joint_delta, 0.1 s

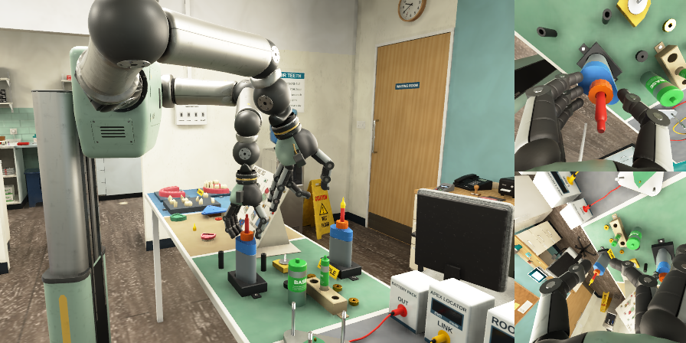R joints 119 74 -115 127 -62 -8 -33, 522 -303 346, 46 18 -87, -89 13 -44, 27, tips 0 -23 145, 23 103 129, 0 22 147, -23 102 129. L joints 90 -3 -109 99 -71 -3 -19, 389 -81 169, 0 0 -100, 86 -52 0, 52, tips 0 36 145, 23 -34 146, 0 -34 147, -23 -34 146. Torso joints 925. Base. Camera 289 -1080 525, 13 98 -17, 99 -13 0

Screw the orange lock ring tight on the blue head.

R497500499500503498498499t500500500i500499500m500500500r500499500 L492497503492494496765499t500499500i500500500m500500500r500499500 T502 B500500500
